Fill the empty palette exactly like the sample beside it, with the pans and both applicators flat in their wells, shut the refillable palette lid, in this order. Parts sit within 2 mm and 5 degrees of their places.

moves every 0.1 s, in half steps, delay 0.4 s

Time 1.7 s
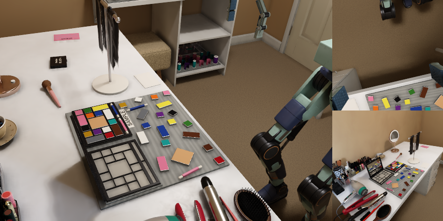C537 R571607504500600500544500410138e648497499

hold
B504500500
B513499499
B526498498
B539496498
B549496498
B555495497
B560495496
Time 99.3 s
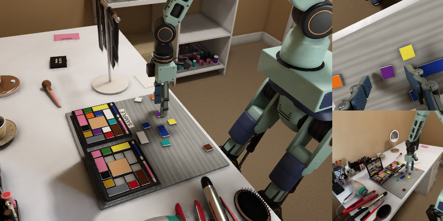C537 R505669478500600500528500404064e547523480

R500520500
R500514500
R498508500
R500504500
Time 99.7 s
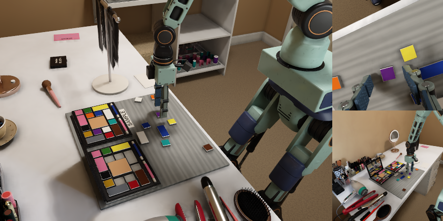C537 R505673478501600500528500404046e544526480

hold
hold
hold
R500500500500500498485
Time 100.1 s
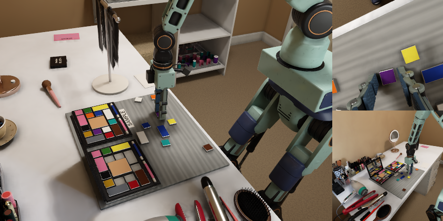C537 R505676478500600500528500404038e543527479

hold
hold
hold
hold
hold
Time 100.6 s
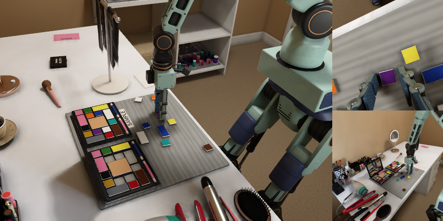C537 R505676478501600500528500404038e543527479

hold
hold
R500492500
R500480500500500500496
R494468487
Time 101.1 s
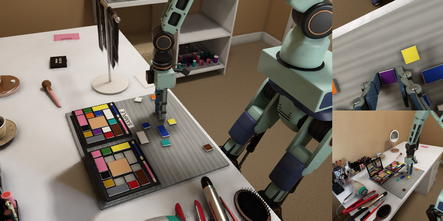C537 R505676478501600500528500404026e543527479

R486464463500498500500
R477470435500496500500
R467480407500496500500
R462490390500494500500
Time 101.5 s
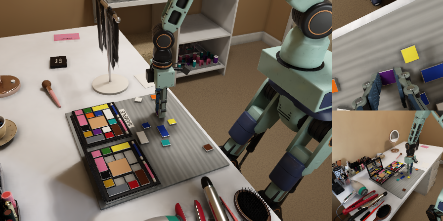C537 R505673478501600500528500404026e545525479

R459498385500494500500
R459500385500494502500
R459502385500494502500
R459500385498494502500
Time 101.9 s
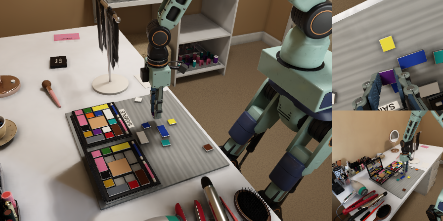C537 R499667462501600501530500405026e546525468

R459502387498494502500
R461502388498494502500
R461502386500494502500
R463504398500494502500
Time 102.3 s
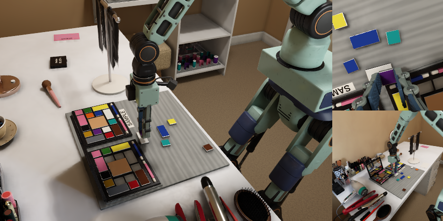C537 R489667436501600501535501406026e543533454

R469508420498494502500
R479510444498496502500
R489512468
R495512485500498500500
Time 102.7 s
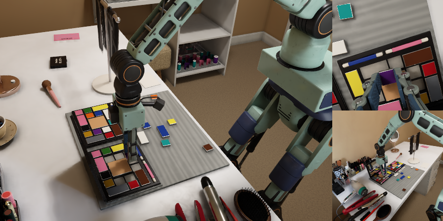C537 R480668411501600501539501408026e541545442

hold
hold
hold
hold
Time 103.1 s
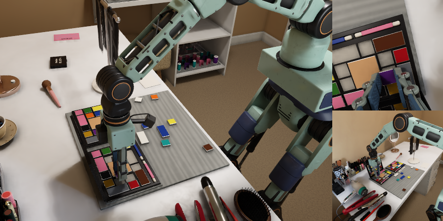C537 R477670401500600501542501409026e539553438

R500506500
R500512500
R500514500
R500510500
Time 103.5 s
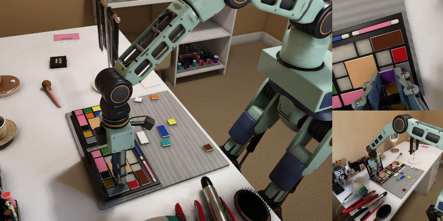C537 R476671400501600501542500409026e539553438

R502508500
hold
R500502500
hold
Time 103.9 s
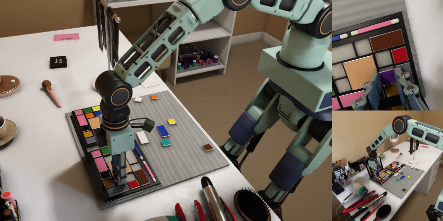C537 R476673400501600501542500409026e539555437

hold
R500500500498500500511
hold
R500500500
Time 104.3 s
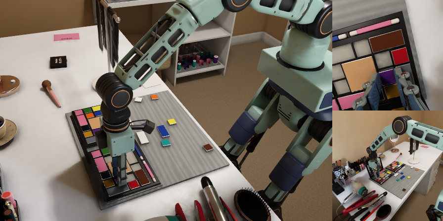C537 R476674400501600501542500409026e539555437

hold
R500498500
R500488502
R501474506
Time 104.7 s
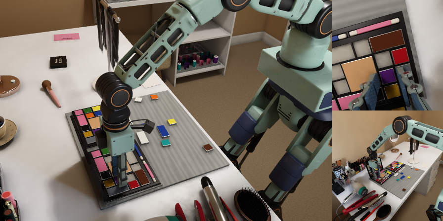C537 R476674400501600500542500409037e538555438

R505470527
R511472553500502500500
R516482584500506500500
R522490605500506500500
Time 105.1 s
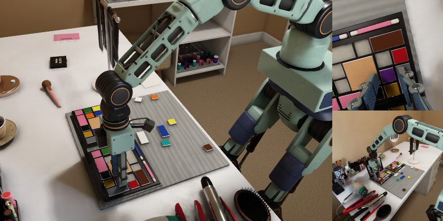C537 R477671401501600500542500409037e539552438

R523496614500506500500
R523500614502506498500
R524502616502506498500
R524502616500506498500
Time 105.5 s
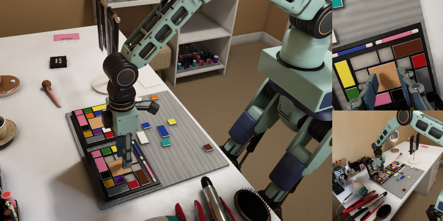C537 R480667418500600500539500408037e541540447

R523500614500506498500
R523502614502506500500
R523502614502506500500
R525500614500506498500
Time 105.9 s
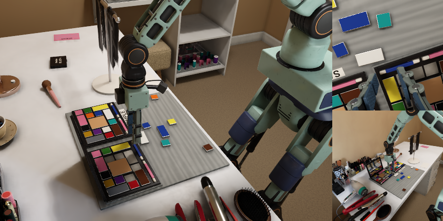C537 R486667443500600500535500406037e542532461

R522500616500506498500
R524502616502506498500
R523502614502506500500
R522504609500506500500
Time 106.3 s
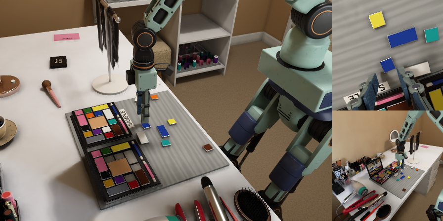C537 R491667468500600500531500405037e543527474

R520504593500506500500
R516506570
R509508544502502500500
R506510525502502498500
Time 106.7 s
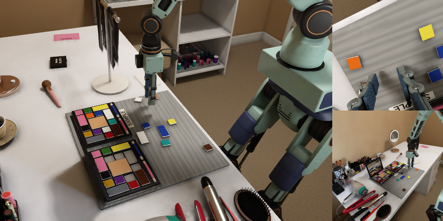C537 R496667493500600500526500403037e546525489

R502506511
R499502504500502500500
R500500500
hold
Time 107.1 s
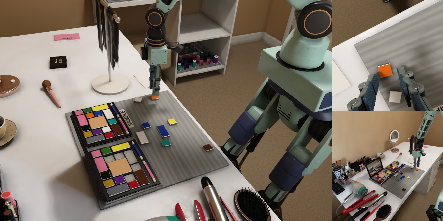C537 R499669504501600500524500403037e546526495

hold
hold
R500514500
R500528500
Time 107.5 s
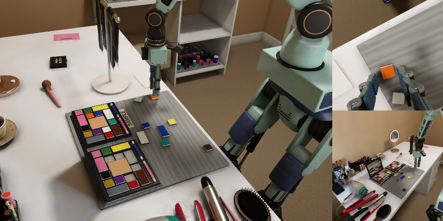C537 R499669505501600500523500403037e546526495

R500528498500498500500
R498520498
R500514500
R500510500
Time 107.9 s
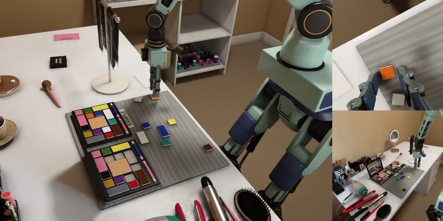C537 R499672505501600500523500403037e544528496

hold
hold
hold
R500500500500500500486
